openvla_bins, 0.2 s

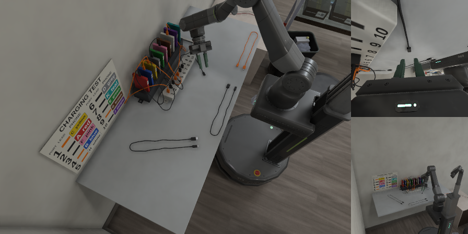R 154 -279 1197, 23 92 31, 95 -28 14, 24. Base. Camera 991, 0 -46 -89

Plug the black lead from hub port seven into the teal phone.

129 132 134 128 126 127 48 128 128 128
